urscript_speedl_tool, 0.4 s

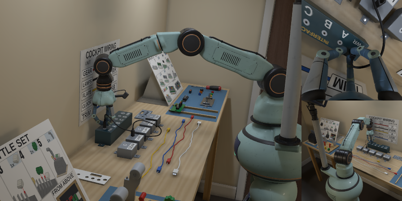R -151 553 1480, 5 100 7, -21 8 -97, 14, tips 0 -23 147, 12 -2 142, -11 0 142. Base. Camera 636, 2 29 96, 100 -7 0

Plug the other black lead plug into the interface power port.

speedl(in_tool([0.000, 0.001, 0.006, 0.00, 0.00, 0.00]), a=5)
rq_move(255)
set_thumb([0.000, 0.000, 0.000])
set_index([0.000, 0.000, 0.000])
set_middle([0.000, 0.000, 0.000])
set_base([0.000, 0.000, 0.000])
